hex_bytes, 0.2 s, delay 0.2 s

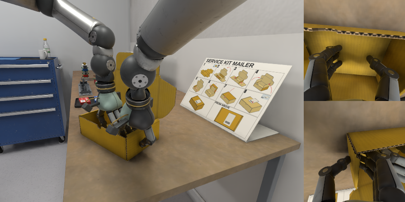R -35 268 442, -3 93 36, -81 -24 53, 15, tips 0 -16 142, 23 18 146, 0 16 146, -23 14 146. L -138 288 539, 7 100 2, -79 4 61, 70, tips 0 40 144, 23 -39 147, 0 -47 147, -23 -39 147. Base. Camera 310, 1 31 95, 100 -3 0

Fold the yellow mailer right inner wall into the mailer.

8047FF7FC800800800FF28008107FE8008008008007E980680080080080A7FC8028008008005A580077F81B8007F47F1800800800800800800800800800
